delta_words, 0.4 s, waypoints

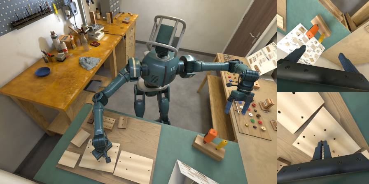R -167 910 283, -1 100 0, -67 -1 -74, 6. L 593 623 444, -6 89 -46, 98 13 13, 110. Base. Camera 978, 4 74 67, 100 -5 0

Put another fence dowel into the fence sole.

R right 2 down 6 away 8 ccw 3 tipright 1 close 6 L right 0 B500500500
